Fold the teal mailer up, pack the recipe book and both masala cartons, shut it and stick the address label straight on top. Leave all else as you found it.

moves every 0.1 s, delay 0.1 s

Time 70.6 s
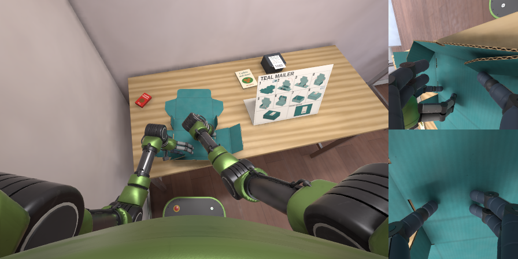C564 R515736356498598517400497505045t500469645i512532646m488531647e538648279 L489722327573567491433574509069t500544646i512458647m488457646e445655248 E500564

L475479520500489502500
Ri500513502 L468469511500487503500
Rt500487502 L466462496500488503500
L468461486500489503500t500499500i500502500m500502500
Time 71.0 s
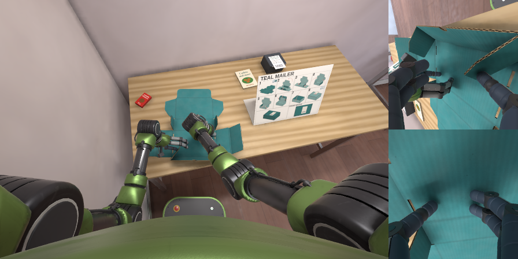C564 R515736356498599517400497505045t500469645i512532646m488531647e538648279 L483716332573569498431573502069t500543646i512458647m488457646e445655248 E500564

L468469490499492503500t500495500i500505500m500505500
Rt500486503 L467481502499497504500
Ri500512503 L461496517499500504500t500495500i500505500m500505500
L454509526499502505500t500495500i500505500m500505500
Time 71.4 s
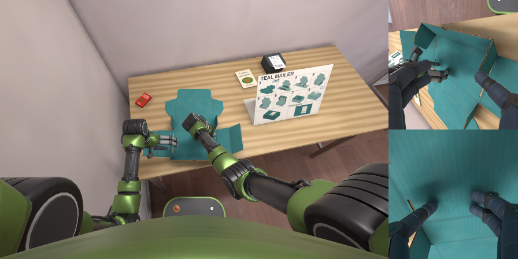C564 R515736356498598517400497505046t500468645i512532647m488531647e538648279 L469705330570572505428570495061t500539646i512461647m488461646e445654242 E500564

Rt500486502 L449517529500503505500t500495500i500505500m500505500
Ri500511502 L447522530500503505500t500498499i500502500m500502500
L448525529500503505500t500499500i500501500
L448527530499502505500t500497499i500502499m500502500
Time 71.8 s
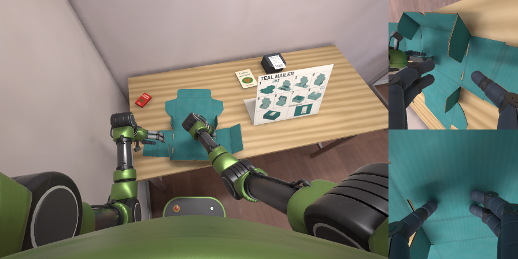C564 R515736356497598517400497505046t500468646i512532647m488531647e538648279 L452710338566575503425566497053t500535646i512466647m488465646e445654251 E500564

Ri500511502 L449529529499502506500t500499500i500501500m500501500
L451532528500502506500t500497500i500502500m500502500
L462535522500502505500t500501500i500501500
Ri500510502 L476539515
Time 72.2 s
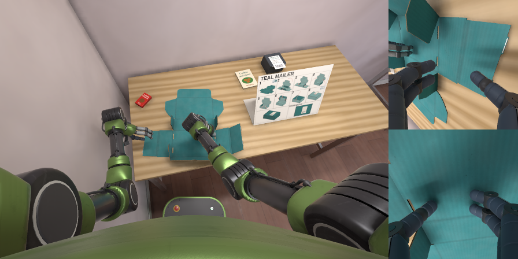C564 R515736356497598517400497505046t500468646i512532647m488531647e538648279 L435720347562578501422562499049t500533645i512467647m488466647e440653265 E500564

L490536509t500501500
L499530504500500502500
L502519502i500499500
Ri500510501
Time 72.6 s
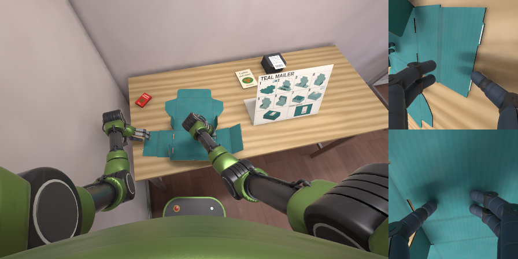C564 R515736356497599517400497505046t500468646i512532647m488531647e538648279 L431731350561579500421561500050t500534645i512468646m488467647e437651272 E500564

Rt500487502
hold
Ri500509501
hold
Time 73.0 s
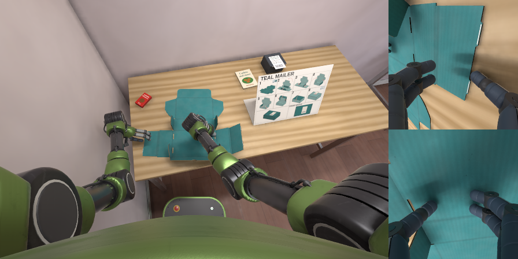C564 R515736356498598517400497505046t500468646i512532647m488531647e538648279 L431733350560580500420560500050t500534645i512467646m488467647e438651272 E500564

L504501502
L510503502
Ri500508502 L515504501
L515503501
L513501501
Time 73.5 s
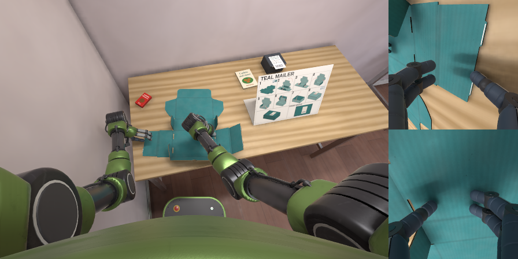C564 R515736356498598517400497505046t500468646i512532646m488531647e538648279 L433733350560580501420560500049t500533645i512467646m488467647e438651272 E500564

Ri500508502 L512497500
Ri500508502 L511492500t500498501
Rt500488502 L512487500
L513482500t500492500
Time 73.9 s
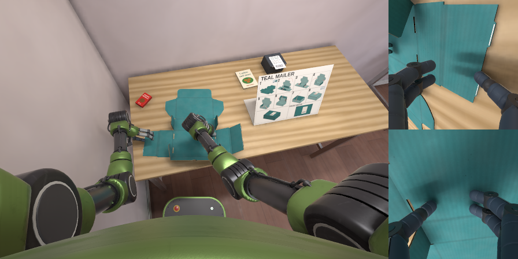C564 R515736356498598517400497505047t500467646i512531646m488531647e539648279 L436731350559581501419559500057t500541646i512467646m488467647e440652271 E500564

Rt500489502 L516478500t500488499
L519476500t500485499
L523477500t500482499
L525480501t500480498
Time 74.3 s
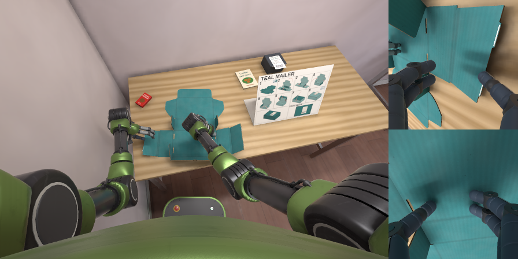C564 R515736356498598517400497505047t500466646i512531646m488531647e539648279 L439724350558581501419558500061t500545646i512467646m488467647e441652268 E500564

Rt500491502 L524485501t500478498
L516492500t500477497
Rt500492502 L496500500t500481498
L475509500
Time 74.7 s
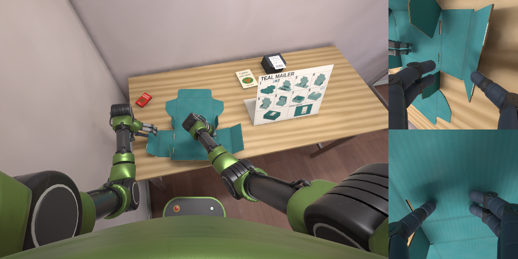C564 R515736356498598518400497505047t500466646i512531646m488531647e539648279 L443717351558582501418558500045t500529644i512467646m488467647e442653267 E500564

L463523501t500500501
L465536501t500510502
L478543501t500513502
Rt500491502i500507502 L491540501
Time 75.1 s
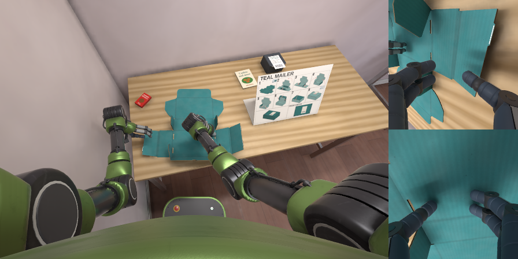C564 R515736356498598517400497505047t500468646i512532647m488531647e538648279 L433723350560580500420560500039t500523644i512467646m488467647e439652269 E500564

L498526501
hold
Ri500507502 Lt500501500
Rt500492502
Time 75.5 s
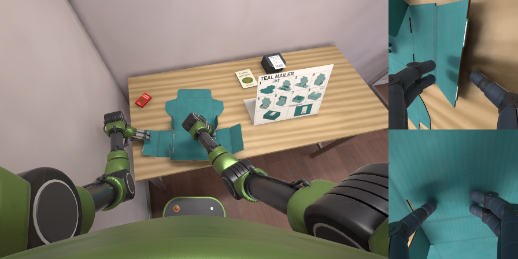C564 R515736356498598517400497505047t500467645i512532647m488531647e538648278 L431733350561580500420561500049t500533645i512467646m488467647e437651272 E500564

Lt500502500
hold
Rt500493502 L506501501t500503501
L512502502
L519502502t500503501
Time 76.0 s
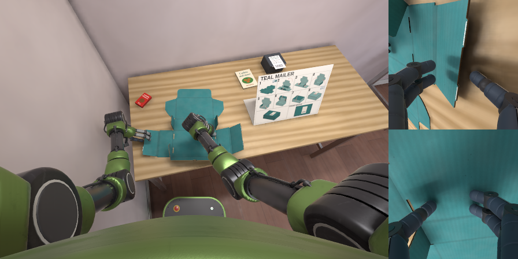C564 R515736356498598517400497505047t500467645i512531647m488531647e538648279 L431733350560580501420560500049t500533645i512467646m488467647e437651272 E500564

L524501501
Rt500494502 L527494501
L527484501t500503500
Ri500506502 L528473501500500498500
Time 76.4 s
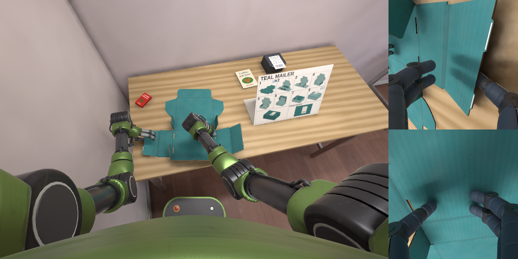C564 R515736356498598517400497505047t500467645i512531647m488531647e538648279 L439732350560580500420560500051t500535646i512467646m488467647e439652271 E500564

L530465501500500496500t500499500
L535462501500500494500
Rt500495502 L537460502500500492500
L540462502499501491500t500497500
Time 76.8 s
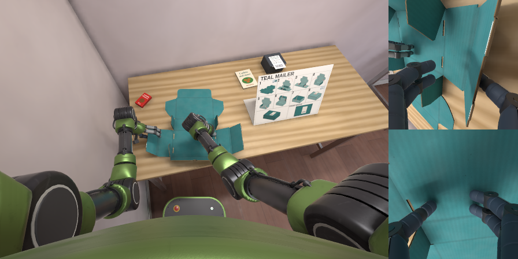C564 R515736356498598517400497505047t500467645i512531647m488531647e538648279 L449720350563578501422563500053t500537646i512467646m488467647e442653267 E500564

L540465501499501491500
L539470502500501491500t500496499
L538475501500500492500t500496499
L530482502500500494500
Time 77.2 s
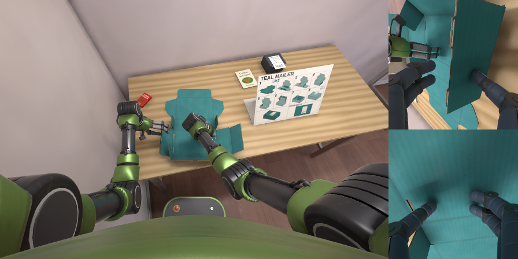C564 R515736356498598517400497505047t500467645i512532647m488531647e538648279 L461708350570571500429570500051t500535645i512467646m488467647e444653265 E500564

Rt500496502 L519489501
Ri500505502 L494499501499500500500t500498500
L467509501499500504500
L449514501500500507500
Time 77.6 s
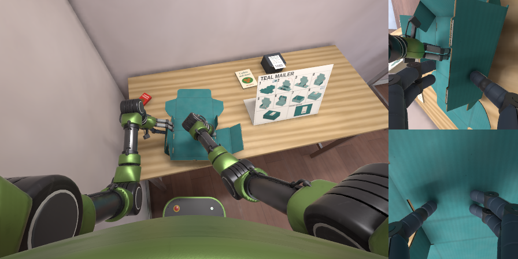C564 R515736356498598517400497505046t500468646i512532647m488531647e538648279 L465705350572569500431572500049t500533645i512467646m488467647e444653264 E500564

L443513501500500509500i500501500m500502500
Ri500504502 L444501504500500512500t500501500i500510500m500510500
L447487509500500516500i500512500m500512500
L469478522501500518500t500499500i500501500m500501500
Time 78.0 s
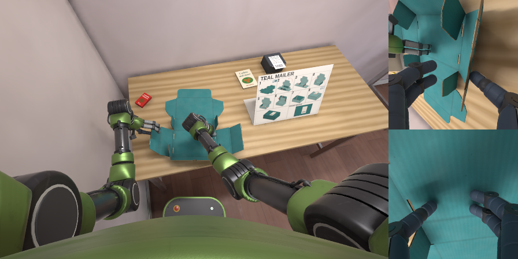C564 R515736356498598517400497505047t500467646i512532647m488531647e538648279 L446708350564576500424564500044t500533645i512471646m488471647e442653266 E500564

Ri500504502 L499478536502499519500t500493499i500500499m500500499
Rt500496502 L530490547504499518500t500496500i500504500m500503500
Ri500504502 L549506550504499517500t500491500i500504500m500505500
L558520549505499516500t500497501
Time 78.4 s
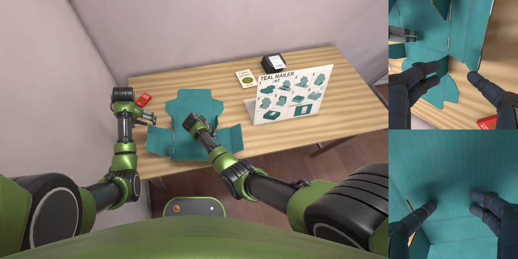C564 R515736356498598517400497505047t500467646i512532647m488531647e538648279 L446702362547588503412547501036t500529645i512475646m488475646e442651273 E500564

Rt500497502 L561528547505499516500t500496500i500503500m500503500
Ri500503502 L554531540505499514500t500500501i500501500m500501500
L545531532504500512500t500495499i500504499m500504499
L529524521503500508500t500499500i500499500m500499500
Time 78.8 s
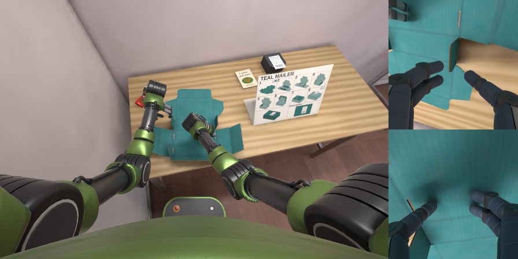C564 R515736356498599517400497505046t500468646i512532647m488531647e538648278 L464711376531595508405531502029t500525645i512478646m488479646e450647285 E500564

L516514512t500496499i500503500m500503500
Lt500500501i500499500m500499500
Lt500496499i500503499m500503499
Ri500502502 Lt500500501i500499500m500499500
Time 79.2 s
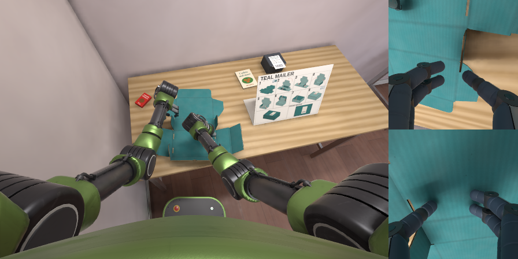C564 R515736356498599517400497505046t500468646i512532647m488531647e538648278 L469716380526596510403525503025t500522645i512479646m488480646e454643291 E500564

hold
Li500499501m500498501
Ri500501501 Lt500501500
L500502501
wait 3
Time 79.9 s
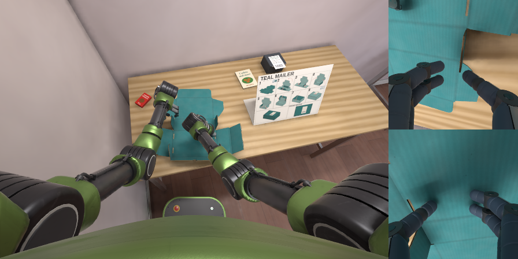C564 R515736356498599517400497505046t500468646i512532647m488531647e538648278 L469716380526596510403526503026t500522646i512479647m488479647e454644291 E500564

Rt500497501 L500508501
Ri500500501 L499516501
L498525502
Rt500498502 L498528502
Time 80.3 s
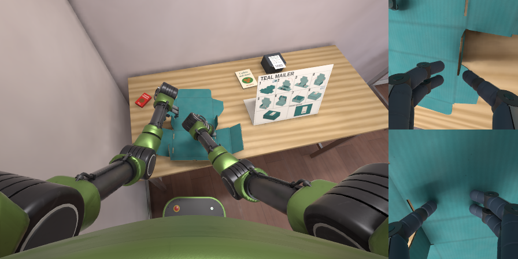C564 R515736356498598517400497505047t500467645i512532646m488531647e538648278 L469719380526596510403526503026t500522646i512479647m488479647e454643291 E500564

L499527502
L500523501
L500516501
hold
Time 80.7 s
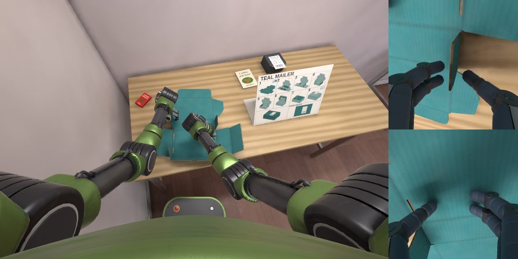C564 R515736356498599517400497505046t500468645i512532646m488531647e538648278 L468727380526596510403526503026t500522646i512479647m488479647e455642294 E500564

Rt500498502i500499501
Lt500496500i500504500m500504500
Lt500495500i500505500m500505500
Lt500495500i500505500m500505500
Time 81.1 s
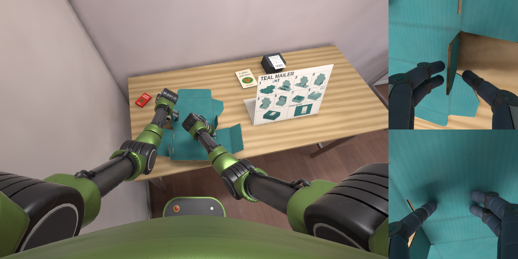C564 R515736356498599517400497505046t500468645i512532646m488531647e538648278 L468728380526596510403526503023t500521646i512480647m488480647e455641295 E500564

Ri500498501 Lt500495500i500505500m500505500
Lt500495500i500505500m500505500
Lt500495500i500505500m500505500
Rt500499502 Lt500495500i500505500m500505500
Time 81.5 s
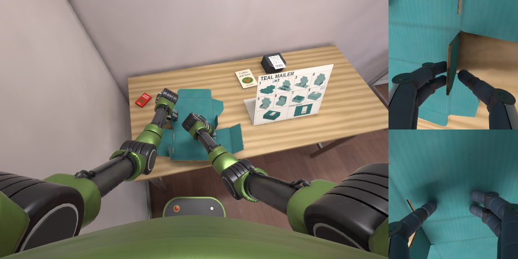C564 R515736356498599517400497505046t500468645i512532646m488531647e538648278 L468728380526596510403526503011t500515646i512486647m488486647e455641295 E500564

Lt500495500i500505500m500505500
Lt500495500i500505500m500505500
Ri500497501 Lt500495500i500505500m500505500
L501500500t500499500i500501500m500501500
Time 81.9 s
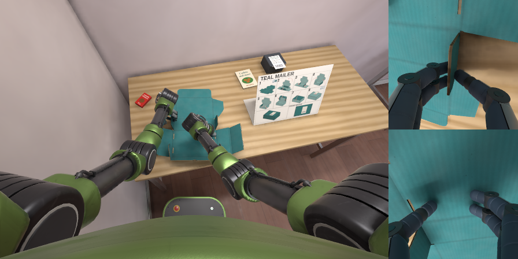C564 R515736356498599517400497505046t500468646i512532647m488531647e538648278 L468728380526596510403526503001t500509646i512491647m488491647e455641295 E500564

L501498498502500500500t500496497i500503498m500503498
L502495494504500500500t500492495i500506496m500506496
Ri500496501 L502490487508500500500t500489494i500508496m500508496
L502487481510500500500
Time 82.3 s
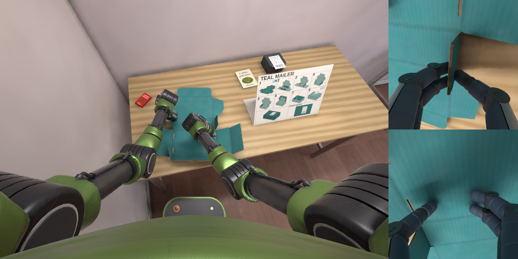C564 R515736355498599517400497505046t500468646i512532647m488531647e538648278 L468727379526596513403526504000t500508645i512492646m488492646e454643292 E500564

L502487475512500500500t500491496
L503489471513500500500
L502493468514500500500
Ri500496501 L502497466515500500500
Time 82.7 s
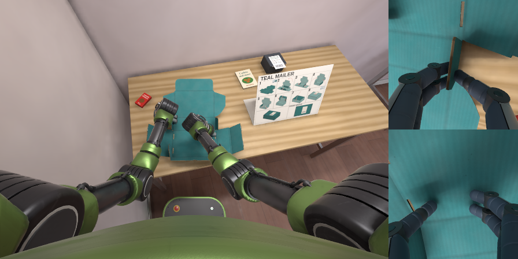C564 R515736355498599517400497505046t500468646i512532647m488531647e538648278 L469723372526593527403525507000t500508645i512492646m488493646e452650276 E500564

L501503465514500500500
Ri500495501 L501507466514500500500
L500512469513500500500
Rt500500502 L500514472512500500500
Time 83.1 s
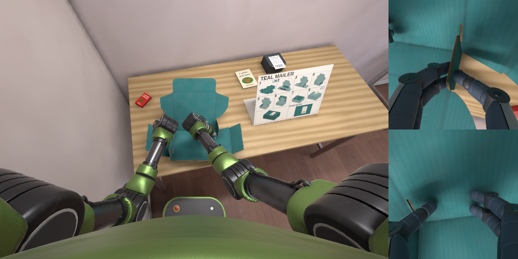C564 R515736356498599517400497505046t500467646i512532647m488531647e538648279 L469723362526587543403523511000t500508645i512492646m488492646e448654258 E500564

L500516477508500500500
L501515482505500500500
Rt500500501 L501513489
Ri500495500 L501510493
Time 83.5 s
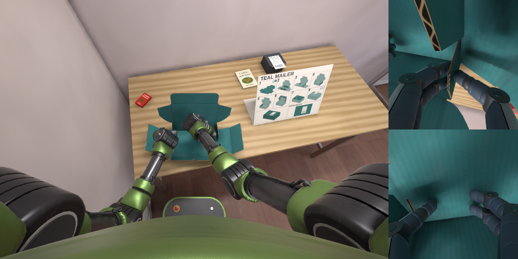C564 R515736356498598517400497505046t500467646i512532647m488531647e538648279 L469726356526582551403522513000t500508644i512492646m488492646e445655247 E500564

L500508496
L500506498
hold
Rt500501501
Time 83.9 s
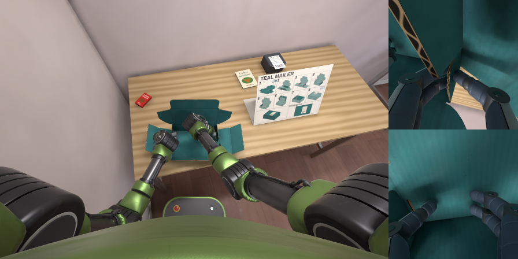C564 R515736356498598517400497505047t500467646i512532647m488531647e538648279 L469728354526581553403522514000t500508644i512492646m488492646e444654245 E500564

hold
Ri500494500
R503508497t500491501i500504500m500509500
R503492497t500480501i500515501m500517500
R504474494499494501500t500472500i500523500m500521500
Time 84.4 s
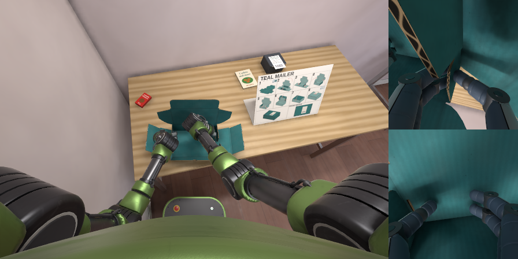C564 R515736356497598517400497504047t500467645i512532647m488532647e538648278 L469728354526581552403522514000t500507644i512492646m488492646e444654245 E500564

R504455490499485499500t500471498 Lt500493498i500509496
R503450483500473497500t500490499i500510499
R504460476499463494500t500502499
R508473473499455492500t500506500
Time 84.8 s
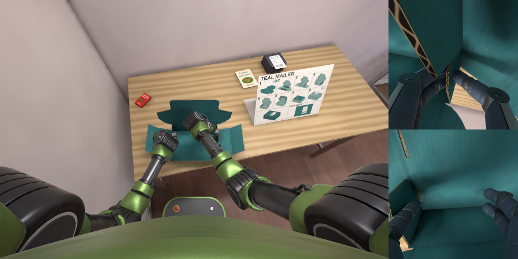C564 R515725352496599516400498490094t500440645i512553647m488552647e542651268 L469727352526581552403522514000t500507644i512492646m488492646e443654243 E500564

R512482474498452491500
R516486475499450491500
R521487477499450490500
R525486478499451490500
